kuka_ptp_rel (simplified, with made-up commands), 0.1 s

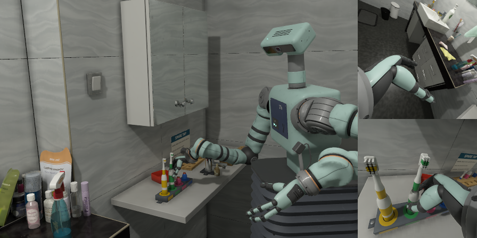R joints 17 14 -21 108 8 -104 137, 512 -215 857, 54 19 -82, 36 -93 2, 22, tips 13 16 104, 12 63 106, 5 37 62. L joints -58 56 49 132 97 -38 96, 295 457 1033, 64 -68 -37, -52 -73 45, 81, tips 13 10 103, 18 -89 104, 3 -89 105. Torso joints 275. Base. Camera 510 1225 1401, -3 -98 -19, -100 3 -3

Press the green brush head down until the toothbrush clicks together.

R: PTP_REL {A1 -0.32, A2 -0.39, A3 0.47, A4 1.37, A5 0.32, A6 -1.15, A7 -0.53}
R: GRIP(18.4)
R: SET_thumb({thumb_x 0.5, thumb_y 2.5, thumb_z 0.0})
R: SET_index({index_x -0.1, index_y -3.4, index_z 0.1})
